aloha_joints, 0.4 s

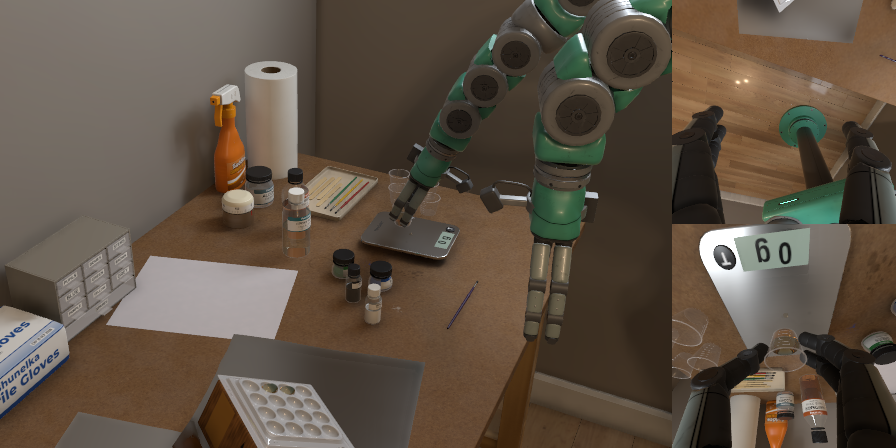R joints 37 13 3 25 -13 6 -81, 567 -646 814, 30 -25 -92, 64 77 0, 32, tips 0 -25 145, 12 24 147, -12 25 147. L joints -24 13 0 13 0 31 87, 629 -47 1040, 0 0 -100, -45 -89 0, 126, tips 0 75 145, 12 -74 147, -12 -74 147. Camera 1095 682 1604, -24 -83 -50, -96 27 2
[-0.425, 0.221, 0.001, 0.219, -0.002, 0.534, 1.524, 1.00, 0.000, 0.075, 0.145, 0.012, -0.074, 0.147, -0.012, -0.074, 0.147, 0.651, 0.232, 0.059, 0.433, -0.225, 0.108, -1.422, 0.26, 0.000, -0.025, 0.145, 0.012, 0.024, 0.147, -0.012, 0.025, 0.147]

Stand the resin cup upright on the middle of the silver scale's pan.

[-0.424, 0.221, 0.001, 0.219, -0.002, 0.534, 1.524, 1.00, 0.000, 0.075, 0.145, 0.012, -0.074, 0.147, -0.012, -0.074, 0.147, 0.653, 0.241, 0.062, 0.434, -0.229, 0.098, -1.423, 0.14, 0.000, -0.020, 0.144, 0.012, 0.021, 0.145, -0.012, 0.020, 0.146]
